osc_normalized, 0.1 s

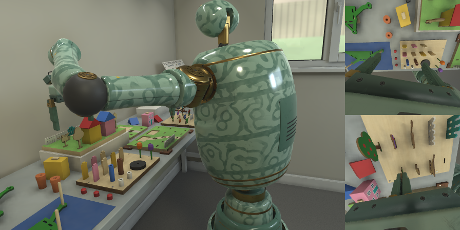R 569 -266 52, 0 0 -100, -97 -26 0, 3. L 404 439 207, 0 0 -100, 0 -100 0, 110. Base. Camera -338 862 420, 61 -75 -25, -79 -62 -5

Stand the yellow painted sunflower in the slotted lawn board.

[-0.005, 0.011, 0.081, 0.000, 0.000, 0.000, 1.00, 0.000, 0.000, 0.000, 0.000, 0.000, 0.000, -1.00, 0.000, 0.000, 0.000]
